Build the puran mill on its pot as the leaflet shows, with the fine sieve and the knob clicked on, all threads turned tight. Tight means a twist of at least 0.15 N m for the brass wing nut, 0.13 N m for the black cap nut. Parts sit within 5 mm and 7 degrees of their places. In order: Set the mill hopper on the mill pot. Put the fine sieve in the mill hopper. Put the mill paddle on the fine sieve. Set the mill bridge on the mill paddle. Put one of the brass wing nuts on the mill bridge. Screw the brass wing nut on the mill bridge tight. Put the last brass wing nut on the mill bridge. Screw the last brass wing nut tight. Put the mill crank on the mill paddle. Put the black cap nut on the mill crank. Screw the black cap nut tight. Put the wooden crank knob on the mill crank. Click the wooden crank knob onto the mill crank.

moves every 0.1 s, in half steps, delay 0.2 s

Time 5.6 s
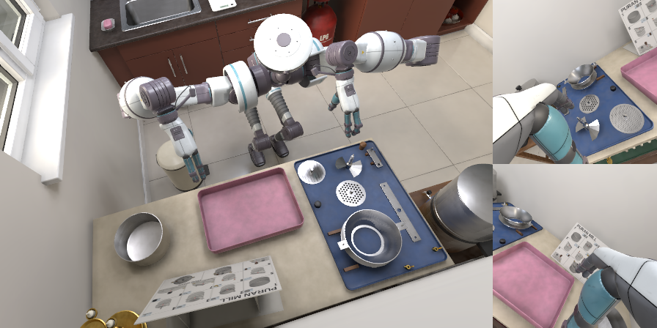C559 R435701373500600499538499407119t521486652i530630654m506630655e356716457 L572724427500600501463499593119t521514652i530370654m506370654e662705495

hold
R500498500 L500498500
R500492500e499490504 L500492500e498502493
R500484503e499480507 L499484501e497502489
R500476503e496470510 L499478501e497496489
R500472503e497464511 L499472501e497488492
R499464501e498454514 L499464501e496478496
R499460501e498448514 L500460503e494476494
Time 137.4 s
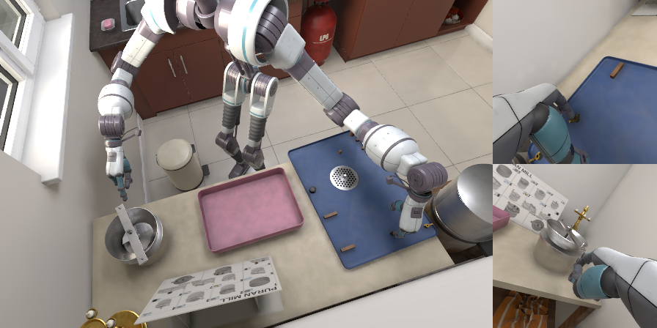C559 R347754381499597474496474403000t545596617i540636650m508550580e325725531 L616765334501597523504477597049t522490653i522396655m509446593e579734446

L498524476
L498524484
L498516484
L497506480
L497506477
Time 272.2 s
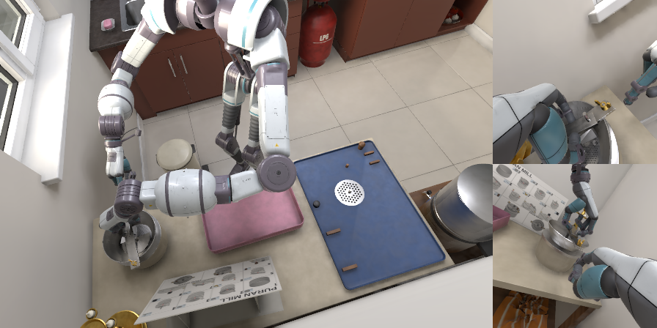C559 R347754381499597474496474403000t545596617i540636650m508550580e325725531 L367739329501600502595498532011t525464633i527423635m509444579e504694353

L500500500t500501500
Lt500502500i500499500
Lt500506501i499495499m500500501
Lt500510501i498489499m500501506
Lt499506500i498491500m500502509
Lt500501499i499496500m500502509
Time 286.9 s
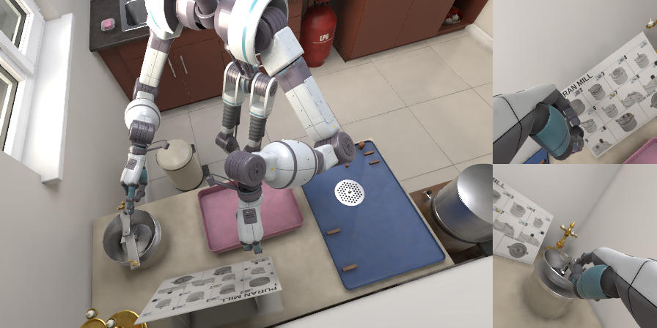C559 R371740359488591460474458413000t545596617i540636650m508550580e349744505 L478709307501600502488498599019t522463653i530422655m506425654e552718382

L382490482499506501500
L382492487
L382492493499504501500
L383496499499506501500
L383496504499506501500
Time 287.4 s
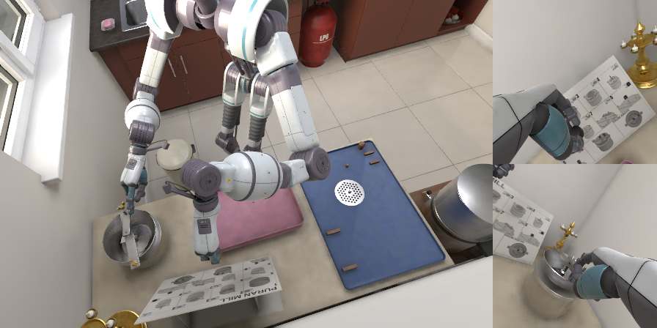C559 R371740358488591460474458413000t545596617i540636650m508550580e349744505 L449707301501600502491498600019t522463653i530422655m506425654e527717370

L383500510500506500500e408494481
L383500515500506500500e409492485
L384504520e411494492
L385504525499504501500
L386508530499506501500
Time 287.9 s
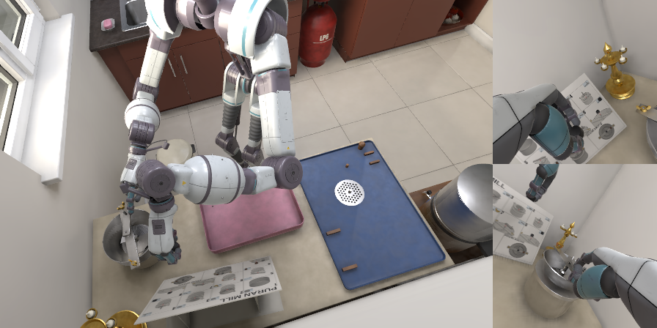C559 R371740359488591460474458413000t545596617i540636650m508550580e349744505 L419707303502600502496498600019t522463653i530422655m506425654e502715365

L388510534499506501500
L391516539500506500500
L393518542500506500500t501489497i500507497m500504498e423498515
L396528545t501487496i500508497e430502519
L402536545500504503500t501488497i500507498m500504499e437506523
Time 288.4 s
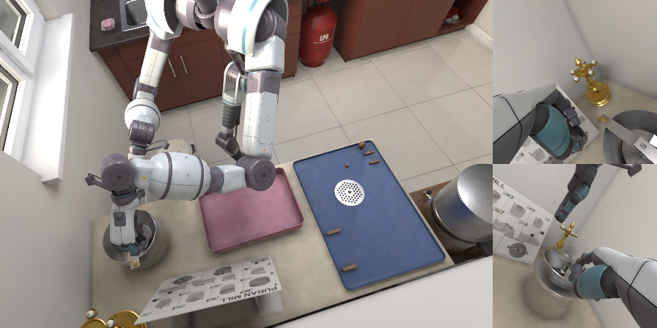C559 R371740359488591460474458413000t545596617i540636650m508550580e349744505 L388710312502600503501497600019t522463653i530422654m506425654e480715367

L418552543500504503500t501487497
L439560535i499508498
L468556519500502500500m501505498
L487540507t500492498i500506498m501504498
L500520500
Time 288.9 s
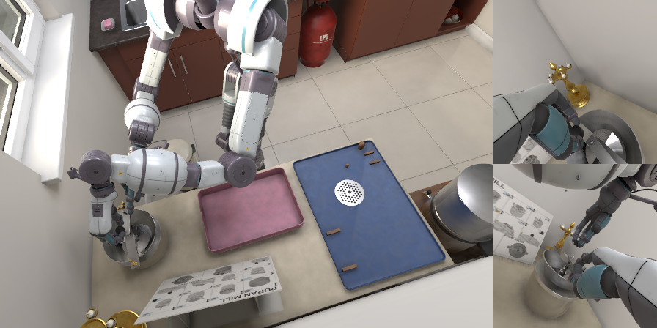C559 R371740359488591460474458413000t545596617i540636650m508550580e349744505 L370722321501600503504497600019t522462653i530422654m505425655e469718373

Lm500503499
L501500499499500501500i499505499
L500498500
hold
L501502501503500500500
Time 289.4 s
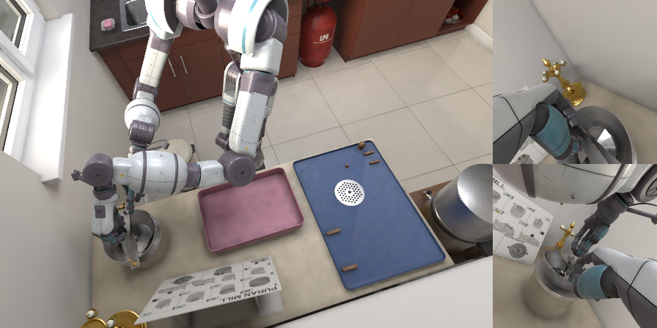C559 R371740359488591459474458413000t545596617i540636650m508550580e349744505 L369725321501600502504498600019t522463653i530422654m506425655e470720374

L504506501507500498500
L504508501507500498500
L500508500504500498500
L499510501
L499512501
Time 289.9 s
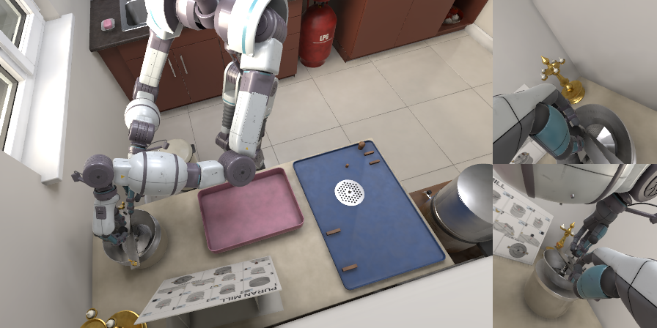C559 R371740359488591460474458413000t545596617i540636650m508550580e349744505 L370726322502600506504494600020t522463653i529422654m506425655e469720374

L500512500
L501510499
L501508499
L500508500
L500506500
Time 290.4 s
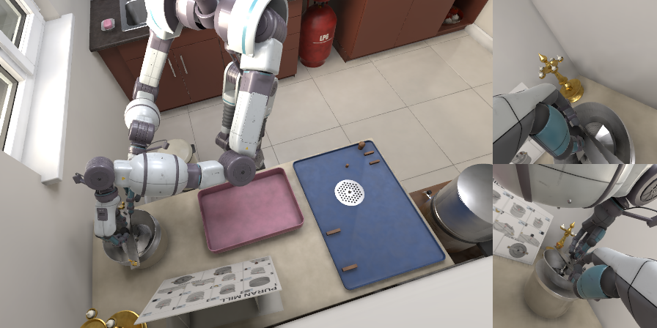C559 R371740359488591459474458413000t545596617i540636650m508550580e349744505 L370729322502600506504494600019t521463653i529422654m506425655e470721375

Lt500490497
Lt501488497i500506498
Lt501487497i500507498m501504499
Li500508498
L500504500500508500500i500507498
L499504501501548499500e545498482
L499504501501592499500
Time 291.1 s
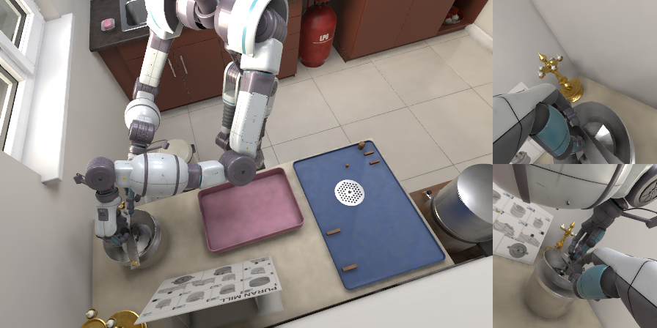C559 R371740359488591459474458413000t545596617i540636650m508550580e349744505 L370729322502600506504494600019t522463653i530423654m506426655e470721375

L503504503501616499500
L504504504501622501500t500489497i500506498m500504498
L502504504501620501500
L502504504503616503500
L503504503504610501500
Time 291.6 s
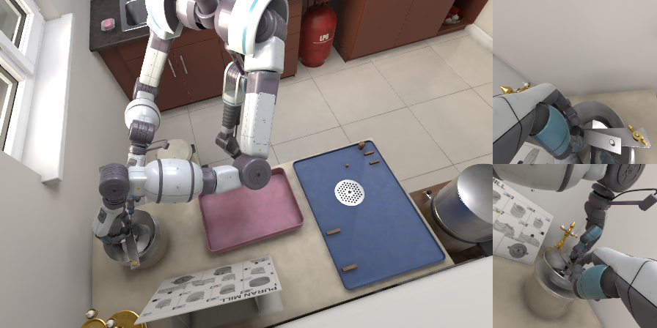C559 R371740359488591459474458413000t545596617i540636650m508550580e349744505 L370729322507600502577493564019t522463653i530422654m506425655e487717367

L503504503504608501500
L504504501503608500500
L504504501503608500500
L504504501501608499500
L504504501503612497500
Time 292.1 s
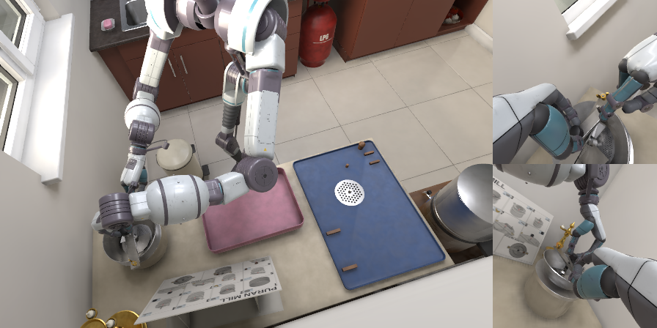C559 R371740359488591460474458413000t545596617i540636650m508550580e349744505 L370729323506600496596494474019t521462653i530422654m506425655e485706360

L507504501503616497500
L507504498501620496500
L507504498500612497500
L504502498501572496500
hold
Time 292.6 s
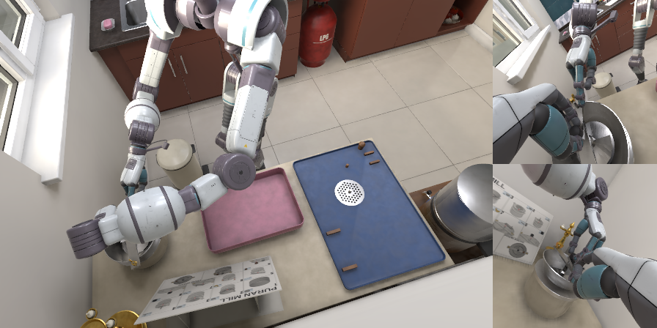C559 R371740359488591460474458413000t545596617i540636650m508550580e349744505 L370729323499600493531494405019t521462653i530423654m506425655e464690357

hold
Lt502490498i499505499
Lt501495499i500503499m500502499
Lt500501500i501500500m500501500
Li500499500m500499500
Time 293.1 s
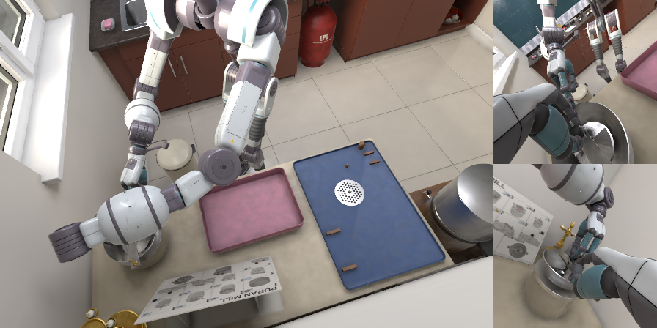C559 R371740359488591459474458413000t545596617i540636650m508550580e349744505 L371729323499600494510494401021t521464653i531422654m505425655e460687357

Li500499500
Lt500501500i500499500m500498500
Li500498500m500498500
Lt500505500i500494500m500494500
Lt501506500m501490499
Lt501504500
Lt501501500m500497500
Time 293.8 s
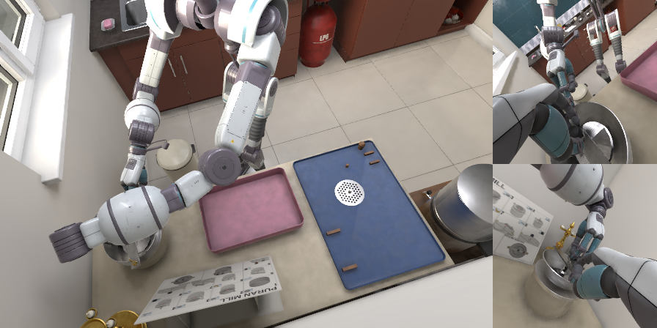C559 R371740359488591459474458413000t545596617i540636650m508550580e349744505 L371730322499600494510494401032t521469653i530417654m506417655e460687357

L500498500504470501500t500499500e532502489
L500496497510424501500
L504492496511392503500e603550488
L503492500507386504500
L501488501503388506500i499499501
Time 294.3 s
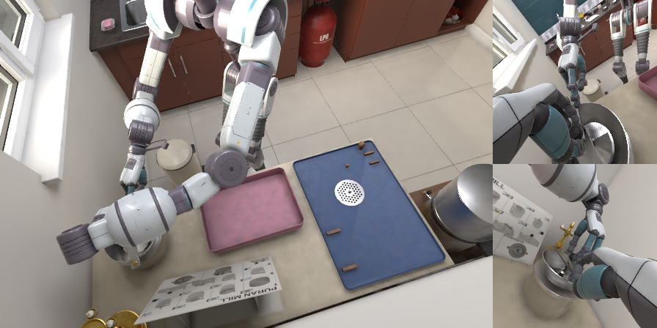C559 R371740359488591459474458413000t545596617i540636650m508550580e349744505 L371729322502600498550498414034t521469653i530416654m506414654e471692356

L497492506500390506500e592576522
L496496504500392506500e573578534
L496498504499394504500
L497496500499396504500
L497498500499398504500
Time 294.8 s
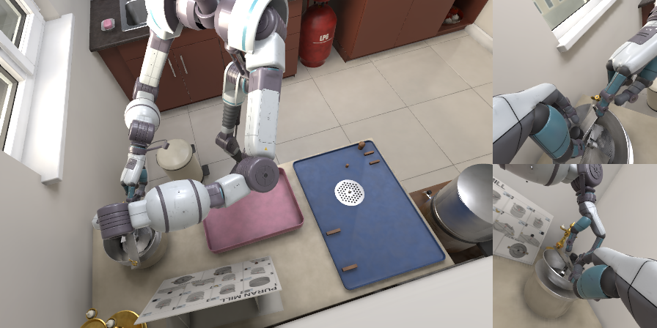C559 R371740359488591459474458413000t545596617i540636650m508550580e349744505 L370727323501600500600499491035t521469653i529414655m506414654e491708360

L497500500500398503500
L494500500499394501500
L494500500497386500500
L494498500497380500500
L496496499497378500500
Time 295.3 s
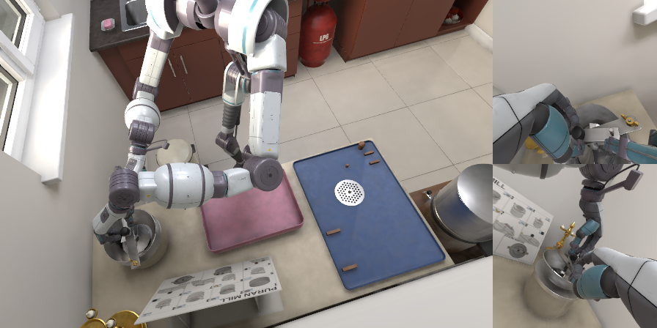C559 R371740359488591460474458413000t545596617i540636650m508550580e349744505 L370727323500600502568499574035t521469653i529414655m506414654e490717367

L496498499496394499500
L497498500496438499500
L500498500497476497500
hold
hold
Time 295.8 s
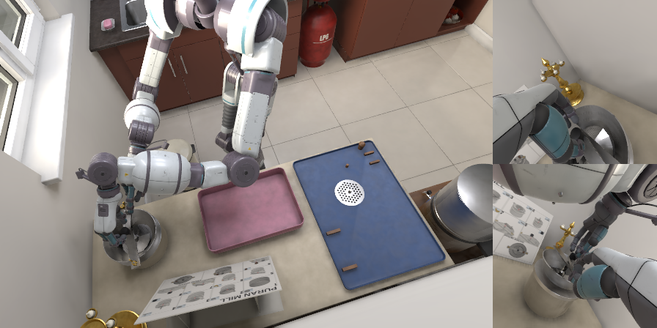C559 R371740359488591459474458413000t545596617i540636650m508550580e349744505 L369727322499600501504499600035t521469653i529414655m506414654e473720374

L503508500499502499500i500503500m500501500
L503514500t500496500i500506500m500505500
L503516500i500507499
L503512500t500496500i500507499m500505500
Lt500496500i500506500m500505500
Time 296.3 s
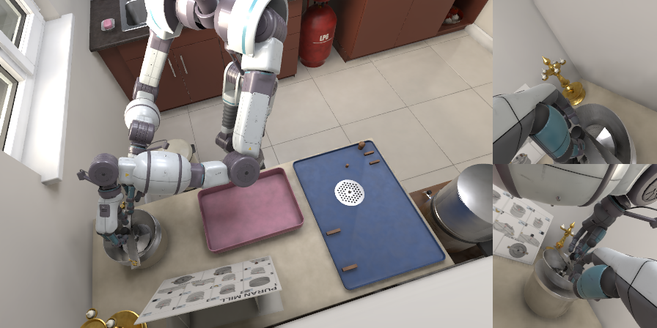C559 R371740359488591460474458413000t545596617i540636650m508550580e349744505 L370729322500600500504500600028t521467653i529420655m506418655e473721374

L500506500i501500500m500505500
Lt500501500i500499500m500505500
Lm500505500
Lm500502500
L501500501500508500500t500495499i500504499m500501499
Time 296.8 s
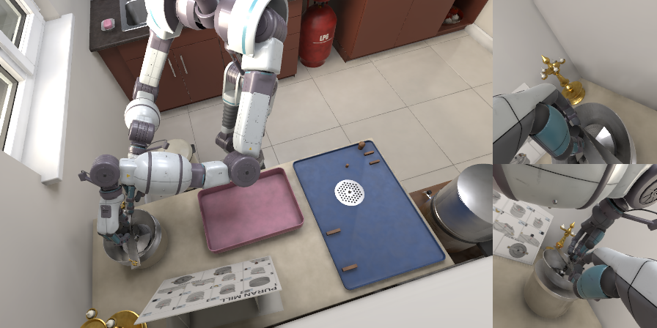C559 R371740359488591460474458413000t545596617i540636650m508550580e349744505 L370730322500600500504500600023t521466653i530421655m506425655e474721374

L501500501500548500500t501492499i500505499m500501499
L500502503501592499500t500493499e586490468
L503502503501616499500i500505499
L506502503501622501500t500494499i500506498m501503499
L504502501503616503500t501493498i500507498
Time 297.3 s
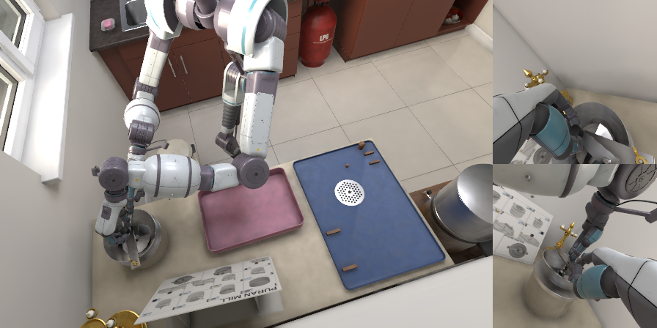C559 R371740359488591459474458413000t545596617i540636650m508550580e349744505 L370730323502600499553499585020t521463653i530421655m505425655e486719369

L501502501504608501500t501492498i500508498
L501502501504604501500t501491498i500509498m500504498
L504502501504602501500
L504502501503602500500
L503502500503602500500
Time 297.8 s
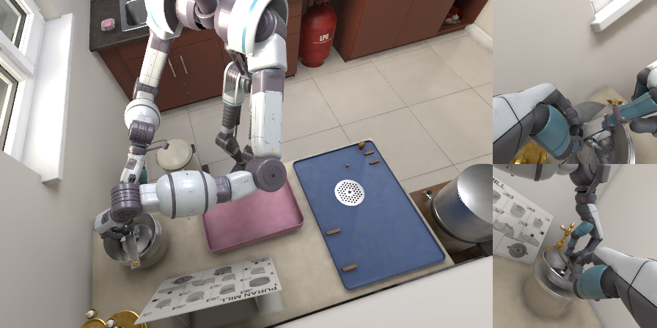C559 R371740359488591460474458413000t545596617i540636650m508550580e349744505 L371730323501600499600499497019t521462653i530422655m506425654e495710361

L503502500503604500500
L503502497503608497500
L503502497501612496500
L503500497501616496500
L503500497501616496500t503490498
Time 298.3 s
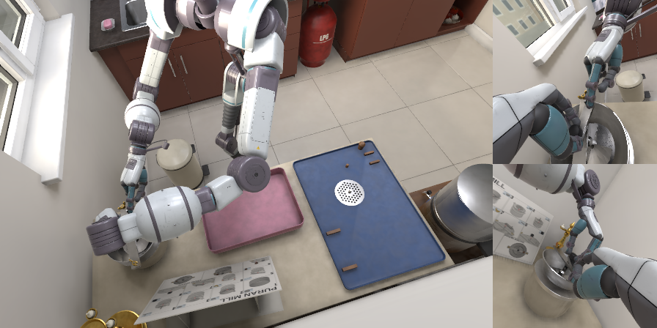C559 R371740359488591460474458413000t545596617i540636650m508550580e349744505 L371730322499600499565500424019t520463653i530422655m506425654e476696356

L503500497500588497500
L501498499500544497500
hold
hold
hold
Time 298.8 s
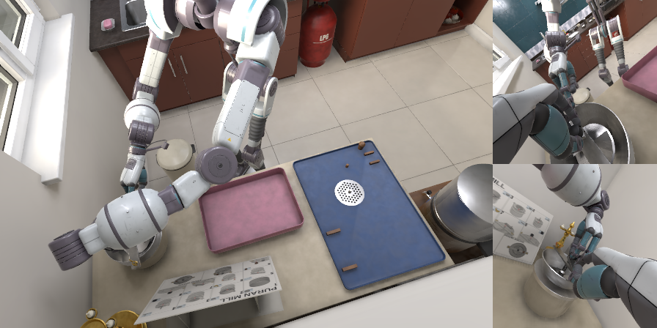C559 R371740359488591460474458413000t545596617i540636650m508550580e349744505 L371730322500600501509501400019t521463653i530423655m506425654e458684357

L501500499499500499500
Lt502495499i499504499m500502500
Lt499500500i500501500m500500501
Lt500501500i500499500m500499500
hold
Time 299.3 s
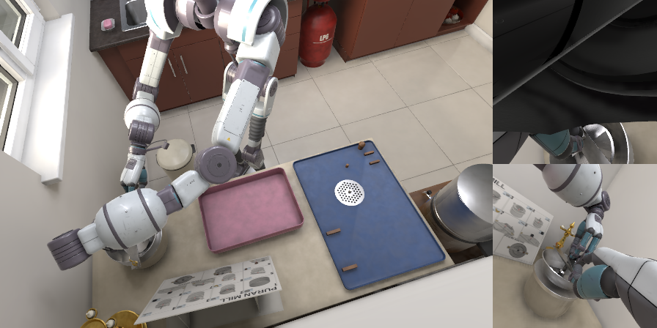C559 R371740359488591459474458413000t545596617i540636650m508550580e349744505 L371730322500600500509500400020t521464653i530422655m505425655e457684357

Lt501501500i500499500m500499500
Li500499500m500498500
Lt500505500i500495500m500494500
Lt500505500i500494500m500490500
L500500500t500503500m501490500
Lt501501500m501495500
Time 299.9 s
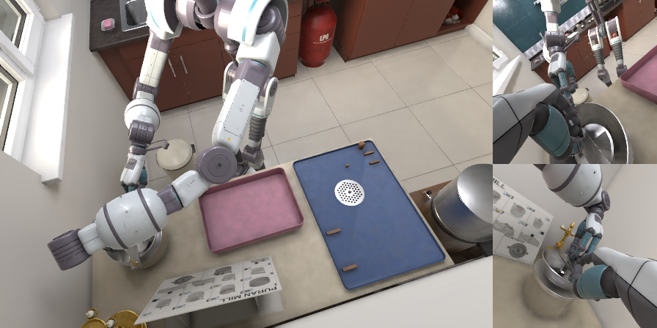C559 R371740359488591459474458413000t545596617i540636650m508550580e349744505 L371730322500600500509500400031t521468653i530417655m505418654e458684357

Lm501500500
Lm500502500
L499498501500476500500i499500499
L499496501500432500500
L500492503499396501500
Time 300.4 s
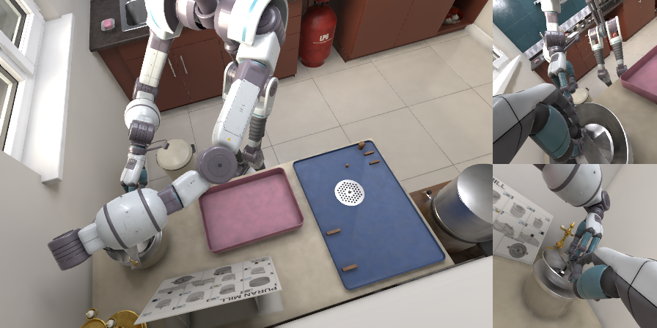C559 R371740359488591459474458413000t545596617i540636650m508550580e349744505 L371730322500600500510500401035t521469653i530414655m506414654e459685357

L503488503500384503500e627576497
L502486504500384506500
L499492504500388506500
L494496506500392506500e573580534
L494498503499394504500e552576538
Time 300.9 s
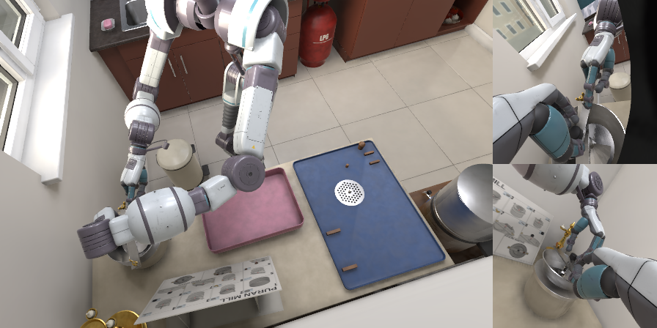C559 R371740358488591459474458413000t545596617i540636650m508550580e349744505 L371728322502600499584498445035t521470653i529415654m506414654e485701357

L494500503499396504500
L496498502499396504500
L496498502499394504500
L496500502499390501500
L494498500497386500500
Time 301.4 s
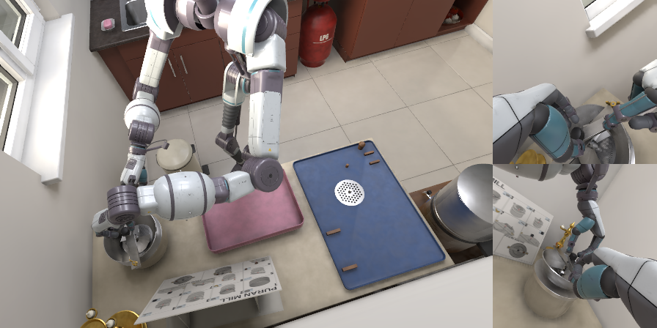C559 R371740359488591459474458413000t545596617i540636650m508550580e349744505 L370727323501600501594499533035t521470653i529414654m506414654e493715365

L493498499497380500500
L494498497497376500500
L496498499496394499500
L497496500494438497500
hold
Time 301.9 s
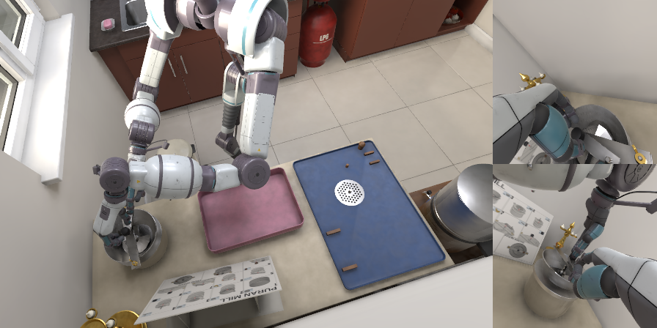C559 R371740359488591460474458413000t545596617i540636650m508550580e349744505 L370727322499600502514499599035t521470653i529414654m506414654e474722374

hold
hold
L503508500500500500500t500499500m500501500
L504514501t500495500i500503500m500504500
L504516501t500495500i500504500m500505500
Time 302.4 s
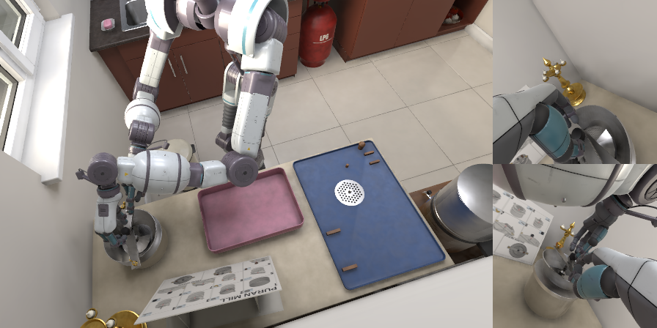C559 R371740358488591460474458413000t545596617i540636650m508550580e349744505 L370727322500600500505500600035t521470653i529414654m506414654e472722375

L503512500t500495500m500505500
Lt500496500i500504500m500505500
L500504500t500496500i500504500m500505500
Lt500501500m500505500
Li500499500m500505500
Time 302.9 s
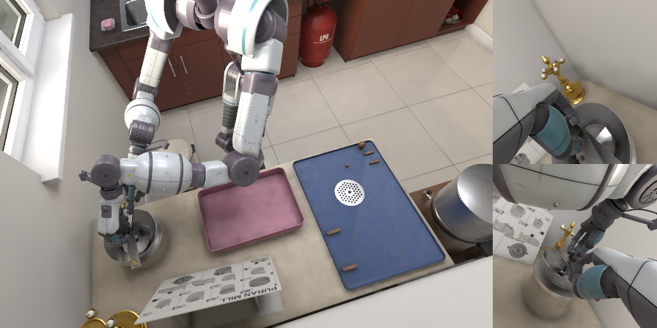C559 R371740359488591459474458413000t545596617i540636650m508550580e349744505 L370730322500600500505500600023t522464653i529419654m506422654e473723376

Lt500495499i500501500m500500499
L500502500500508500500t501490498i500504499m500500499
L500502503501546499500t501489498i500505499m500501499
L501502501501590499500t500492498e586490468
L504502501501616499500t500493498i500505499m500503499
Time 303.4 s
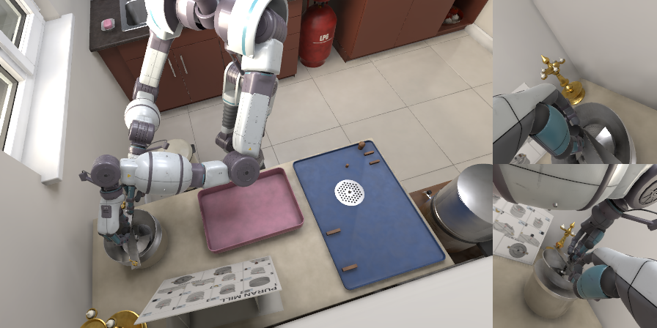C559 R371740359488591459474458413000t545596617i540636650m508550580e349744505 L370730322500600500509500600021t522462653i529420655m506423654e476723375

L504502501501622501500t500492498i500506499
L503502503503616503500t500491498i500507498m500504499
L501502501504608501500t500490497i500508497
L501502501504604501500
L503502500504604501500i500507498
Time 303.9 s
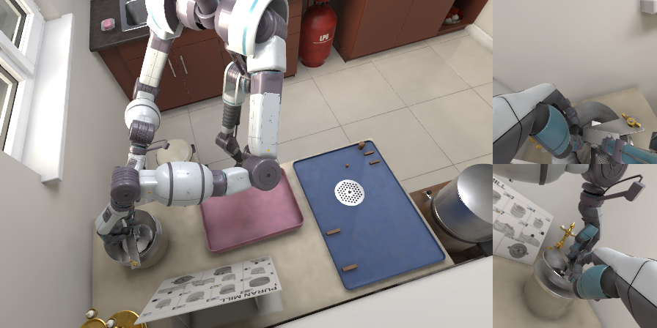C559 R371740359488591459474458413000t545596617i540636650m508550580e349744505 L371730323502600499591499541019t522461653i530420654m505423654e494716365

L503502500504602501500m501504498
L501500499503604500500
L500500500503606497500
L500500500503610497500
L500500500503614497500
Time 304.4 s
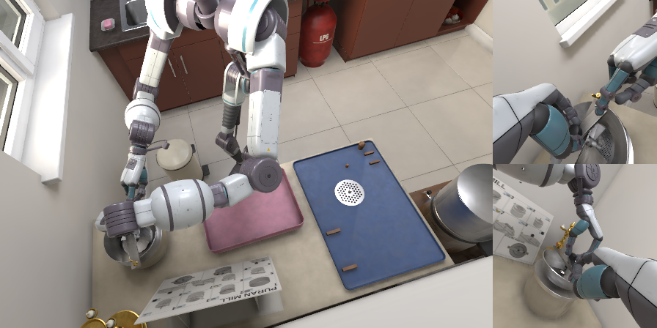C559 R371740359488591460474458413000t545596617i540636650m508550580e349744505 L371730323500600499592500461019t522461653i530421654m506423654e486704358

Ri499499500 L501500499500616497500
L500500497500616497500
L500498497500584497500
L501498499498540496500
L503500500498510496500
